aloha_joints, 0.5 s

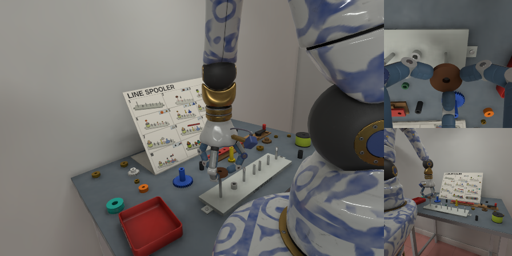R joints -6 16 -44 143 29 28 -99, 294 -153 883, 3 2 -100, 81 59 3, 35, tips 0 -28 132, 21 13 132, -20 12 132. Torso joints 530. Base. Camera 131 288 1185, 43 -83 -35, -90 -43 -8
[-0.110, 0.285, -0.770, 2.493, 0.508, 0.485, -1.727, 0.25, 0.000, -0.028, 0.132, 0.021, 0.013, 0.132, -0.020, 0.012, 0.132, 0.530, 0.000, 0.000, 0.000]

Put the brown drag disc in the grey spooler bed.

[-0.064, 0.310, -0.726, 2.496, 0.561, 0.462, -1.779, 0.14, 0.000, -0.025, 0.131, 0.017, 0.011, 0.131, -0.017, 0.011, 0.131, 0.530, 0.000, 0.000, 0.000]
